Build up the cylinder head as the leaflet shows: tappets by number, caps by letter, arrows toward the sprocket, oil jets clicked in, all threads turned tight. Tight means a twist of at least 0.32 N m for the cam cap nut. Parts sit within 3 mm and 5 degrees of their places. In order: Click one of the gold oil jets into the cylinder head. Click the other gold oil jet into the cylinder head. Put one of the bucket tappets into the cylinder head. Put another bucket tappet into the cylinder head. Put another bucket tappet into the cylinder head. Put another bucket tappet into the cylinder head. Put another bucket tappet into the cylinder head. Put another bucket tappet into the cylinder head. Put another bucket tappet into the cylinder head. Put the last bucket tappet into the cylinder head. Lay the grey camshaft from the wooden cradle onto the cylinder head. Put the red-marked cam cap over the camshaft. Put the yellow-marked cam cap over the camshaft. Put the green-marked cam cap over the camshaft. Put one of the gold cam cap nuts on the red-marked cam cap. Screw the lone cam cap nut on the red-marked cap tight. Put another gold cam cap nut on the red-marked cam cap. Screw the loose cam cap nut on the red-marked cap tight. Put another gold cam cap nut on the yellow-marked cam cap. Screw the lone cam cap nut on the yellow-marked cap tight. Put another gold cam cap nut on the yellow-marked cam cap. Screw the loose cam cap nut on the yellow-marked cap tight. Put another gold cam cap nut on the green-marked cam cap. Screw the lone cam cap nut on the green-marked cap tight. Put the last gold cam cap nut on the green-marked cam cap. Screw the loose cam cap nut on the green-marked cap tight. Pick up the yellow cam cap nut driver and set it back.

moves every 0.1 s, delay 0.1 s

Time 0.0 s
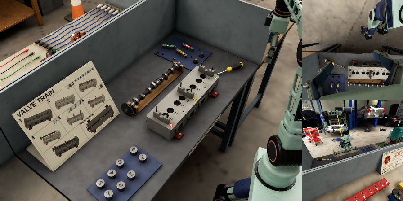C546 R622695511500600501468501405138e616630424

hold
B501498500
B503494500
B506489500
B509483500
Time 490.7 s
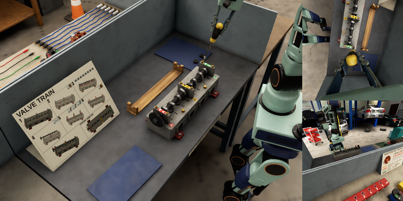C546 R574695555480598504404479518031e629607477

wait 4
R500502500
R500504500
R500505499
R500505499
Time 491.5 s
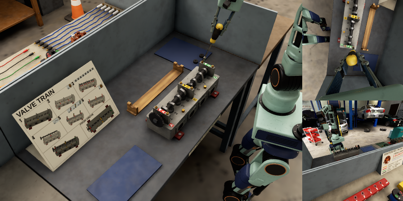C546 R575696555480598504404480518031e629607477

hold
hold
R499501500499500500500
hold
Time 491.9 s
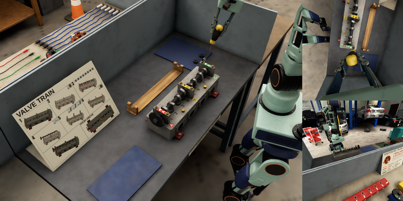C546 R575697555480598504404479518031e629607478

hold
R500501500
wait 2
R499500501
R497500501
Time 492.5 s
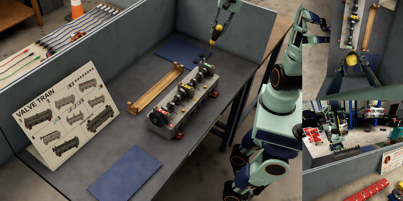C546 R574697555480598504404479518031e629607478

R495501501
R494501501
R494501500500501501500
R494501500
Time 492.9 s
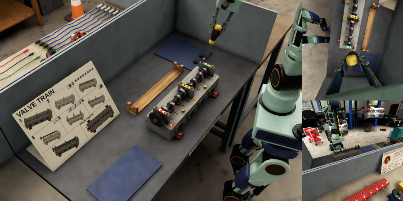C546 R573697556481598504404481518031e628607479

R493501501500501501500
R490501502500502500500
R488501502499504498500
R488502502499504496500
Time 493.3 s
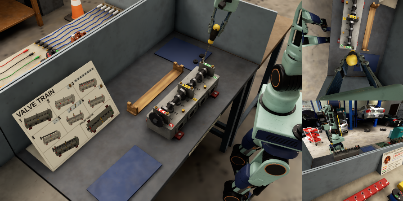C546 R570696556485599503404485523031e627607483

R487502502499504495500
R486503503498503493500e496505528
R485504505496502490500e493508537
R491503505497502494500e494506526
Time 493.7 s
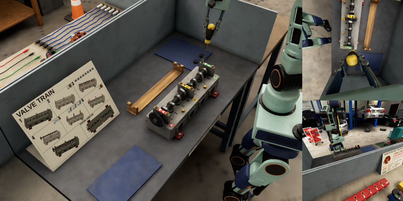C546 R564696557496600502404496527031e625610495

R498502501499501498500
R502500499
hold
hold
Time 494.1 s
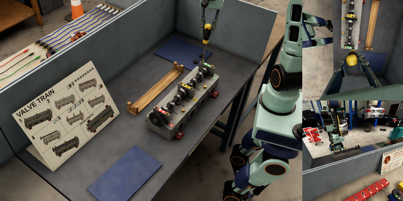C546 R563697557499600500404499529031e624610496

R499500500499506499500
R500500500500512499500
R500500499500513499500
R500500500500514499500
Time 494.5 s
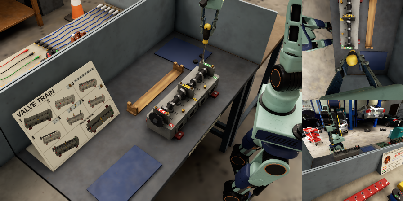C546 R563697557500600500408500539031e624610497

R500500500500515499500
R500500499500515499500
R500500499500516499500
R500500499500515499500
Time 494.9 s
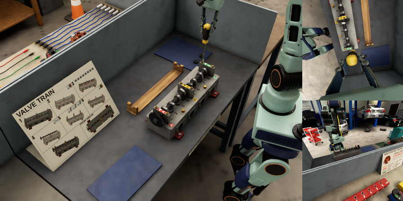C546 R563697557499600500418499557031e623610496

R499500499499510499500
hold
hold
R500500499499504499500
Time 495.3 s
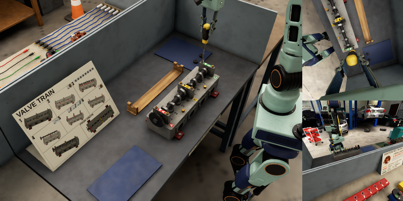C546 R563697558500600500424500565031e623610496

R500500499499506499500
hold
hold
hold
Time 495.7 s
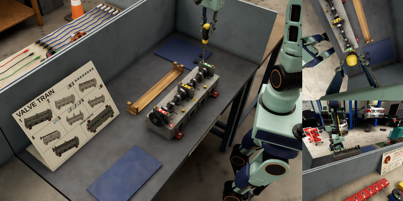C546 R563697558500600500426500568031e623610496

R499500499499505499500
R499500499499507499500
hold
hold
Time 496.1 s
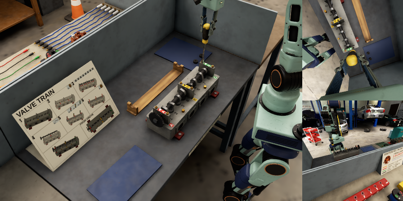C546 R563697558500600500429500570031e623610497

hold
R499499499500498500500
R500498499500493500500
R500498499499493500500
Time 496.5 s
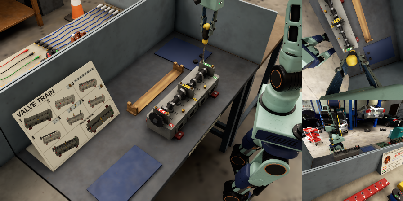C546 R562697557501600500426500567031e623610496

hold
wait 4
R500500499
hold
hold
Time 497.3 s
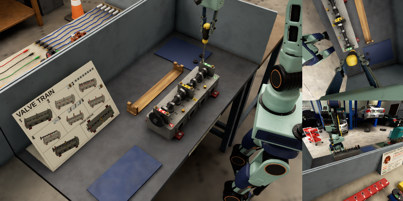C546 R563696557500600500424500565031e623610496

R500491499
R497484497
R485488487498500498500
R472496478497501497500
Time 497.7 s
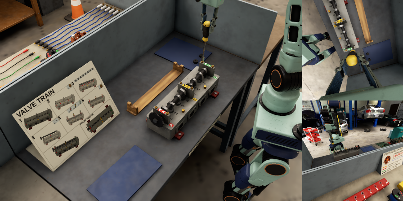C546 R560692555501600498424502565031e622610496

R464500472497501496500
R462500470496501496500
R462499469496501496500e480510519
R462500470496501496500
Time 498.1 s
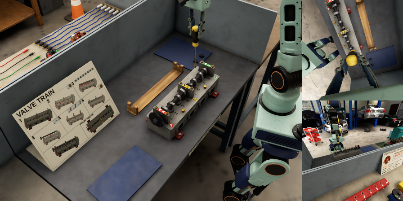C546 R542692539509599493426512566031e614614503

R462500470496501497500
R464500471496501497500
R469500475496501497500
R475501480497500498500
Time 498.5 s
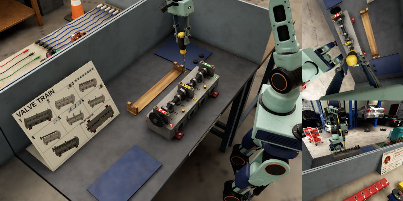C546 R529692528514598488428519566031e601620508

R485504488498500499500
R495506495
R499505499
hold
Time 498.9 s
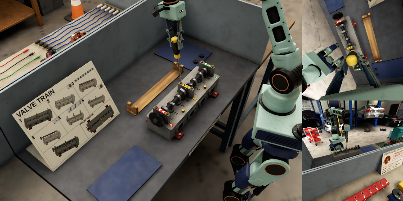C546 R525694525515598486428521566031e598622509

hold
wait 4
R500502500
R499505500
R499506500
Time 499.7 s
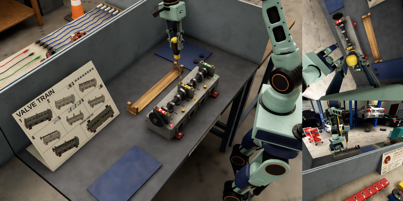C546 R525695525515598486428521566031e598622509

R499505500
R500503499
hold
hold
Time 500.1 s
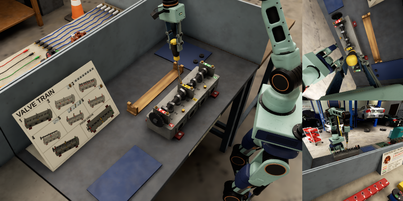C546 R524696525515598486428521566031e597622509

R500501500
hold
hold
hold
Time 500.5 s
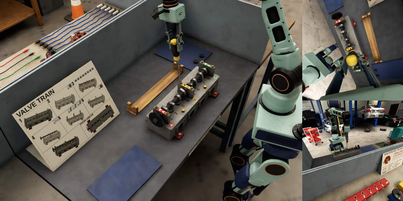C546 R524696525515598486428521566031e597622510

R501500499
R502501498
R503501497500501500500
R504501496
R504501496
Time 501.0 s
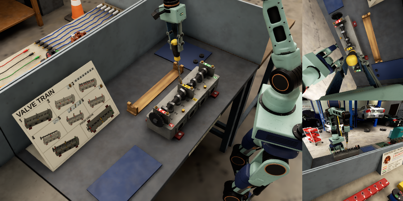C546 R525696524514598487428519567031e599621508

R505501496499501499500
R504501496
R506501494500502500500e508496497
R508501493502504502500e513492492
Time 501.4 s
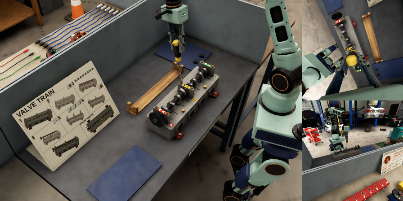C546 R527696523512599488429517568031e602618506

R510501492502505502500
R509502491503504503500
R510502488506503504500
R510501487508503506500
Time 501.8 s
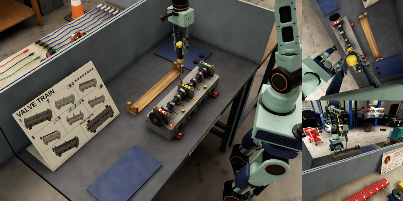C546 R531697518502600497433504574031e611613497

R507501492505502504500
hold
hold
hold
